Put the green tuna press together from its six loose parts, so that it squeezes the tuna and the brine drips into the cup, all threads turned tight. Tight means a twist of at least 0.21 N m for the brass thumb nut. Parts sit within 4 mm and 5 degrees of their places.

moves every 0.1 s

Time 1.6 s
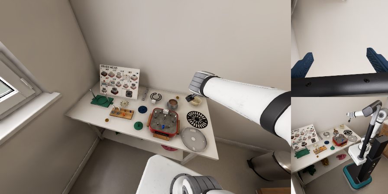C546 R589575343569551552451479585110e551513226 E524546

hold
R500502500
R500507500e500507500
R500514500e500516500
R500521500e500522500
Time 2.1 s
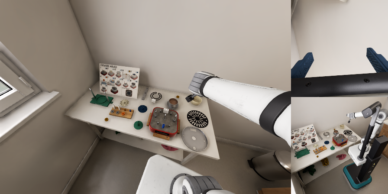C546 R589576343569551552451479585110e551512226 E524546

R500526500e500522502
R500527500e500521502
R500524500e500521501
R500521500e500521500
R500521500e500521500
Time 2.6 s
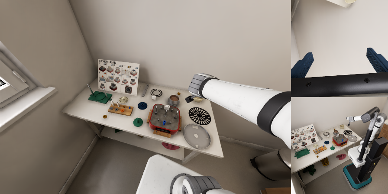C546 R589577343569551552451479585110e551512227 E524546

R500521500e500521500
R500521500e500521500
R500521500e500521500
R500520500e500522499
R500521500e500522499
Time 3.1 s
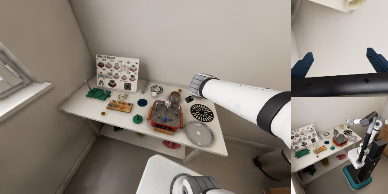C546 R589577343569551552451479585110e551512227 E524546

R500519500e500522499
R500514500e500522497
R500507500
hold
hold
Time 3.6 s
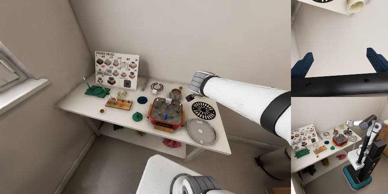C546 R589575343569550552451479585110e551513226 E524546

hold
R500500500
hold
R502502505502505505500
R505505512505510511500
R509510523509517517500
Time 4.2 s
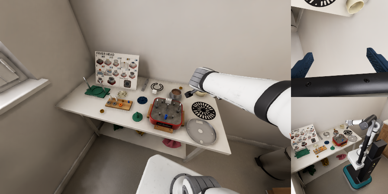C546 R591577346568555548462471588110e550512230 E524546

R512514529512523522500
R513518533513526525500
R513519533513527525500
R512521534514528524500
R512522535514528524500
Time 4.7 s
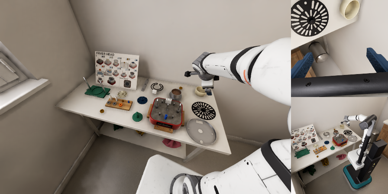C546 R597586363559574533523446581110e551512255 E524546

R513524536514528524500
R514525536513529523500
R514527536513529522500
R514529537513529522500
R516530537513530522500
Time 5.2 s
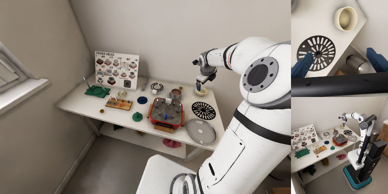C546 R604600382540588525578453542110e558518280 E524546

R517531538512530522500
R518533537512530522500
R519534536512530521500
R521538536511530521500
R522541535511529521500
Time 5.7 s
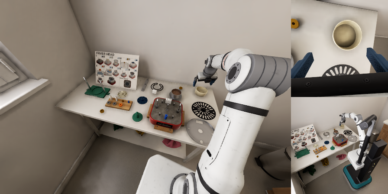C546 R614618401518594527598485486110e571531301 E524546

R518539526508523516500
R511531515506515510500
R504518506503507504500
hold
hold
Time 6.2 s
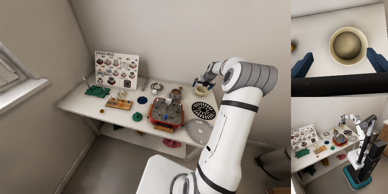C546 R618629407511594531594500466110e577540309 E524546

R500499500
R501499500
R507497497
R514495494
R515502497
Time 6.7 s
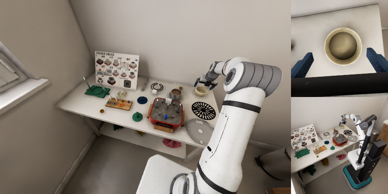C546 R622628406512594531594499467110e579540309 E524546

R510513502500500501500
R506520506
R504520506
R502519506
R501517505
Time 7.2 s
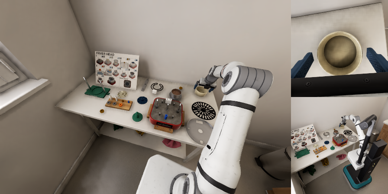C546 R624637409511594531594500467110e582545313 E524546

R501510503
R501503501
hold
R500500500500500500474
hold
hold
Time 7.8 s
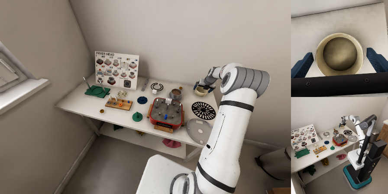C546 R624639409511594531594500467108e582546314 E524546

R500500499
hold
hold
hold
hold
R500486500
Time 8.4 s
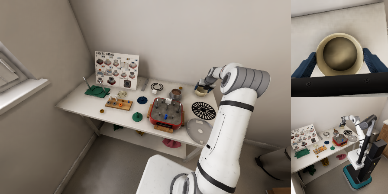C546 R624639409511594531594500467093e582546314 E524546

R500471498500501500500
R501458487501503500500
R502455474500504500500
R503458461500505500500
R503463453500505500500
